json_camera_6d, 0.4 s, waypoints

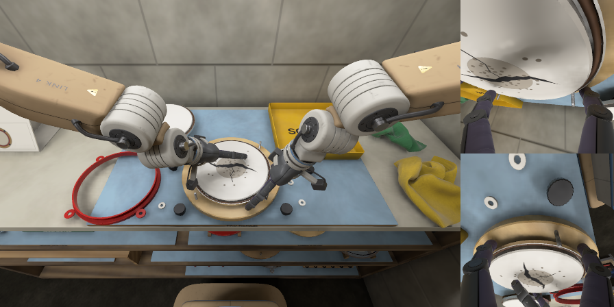R 86 79 508, -29 48 83, -54 63 -56, 126, tips 0 -73 146, 0 73 147. L -33 0 561, 34 3 94, -93 -11 34, 126, tips 0 75 146, 0 -74 146. Base. Head 0 49. Camera 484, 0 -66 -75
{"right": {"position": [0.086, 0.079, 0.508], "rotation": [0.788, 0.611, -0.076, -0.542, 0.631, -0.555], "gripper": 0.126, "thumb": [0.000, -0.073, 0.146], "index": [0.000, 0.073, 0.147]}, "left": {"position": [-0.033, 0.000, 0.561], "rotation": [-0.113, 0.994, 0.006, -0.934, -0.108, 0.341], "gripper": 0.126, "thumb": [0.000, 0.075, 0.146], "index": [0.000, -0.074, 0.146]}, "base": [0.000, 0.000, 0.000], "head": [0.001, 0.850]}

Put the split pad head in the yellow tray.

{"right": {"position": [0.078, 0.076, 0.511], "rotation": [0.782, 0.618, -0.078, -0.550, 0.626, -0.553], "gripper": 0.108, "thumb": [0.000, -0.066, 0.148], "index": [0.000, 0.063, 0.149]}, "left": {"position": [-0.023, 0.005, 0.556], "rotation": [-0.111, 0.994, 0.005, -0.933, -0.106, 0.343], "gripper": 0.122, "thumb": [0.000, 0.075, 0.146], "index": [0.000, -0.074, 0.146]}, "base": [0.000, -0.001, 0.000], "head": [0.003, 0.851]}
